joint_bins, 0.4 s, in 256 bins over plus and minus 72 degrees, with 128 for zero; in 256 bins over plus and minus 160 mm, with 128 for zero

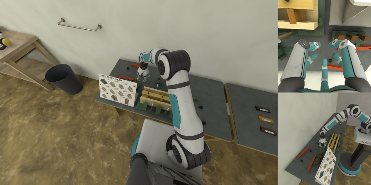R joints -33 49 81 0 50 -5, 591 343 206, 0 1 -100, 79 61 0, 48, tips 0 -32 147, 31 -10 146, 19 26 147, -19 26 147, -30 -10 147. Torso joints 820. Base. Camera 7 208 949, 48 14 -86, 29 -96 0

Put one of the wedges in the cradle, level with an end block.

125 135 117 128 133 81 77 128 128 128 128 128 128 128 128 128 128 128 128 128 128 128 128 128 128 128
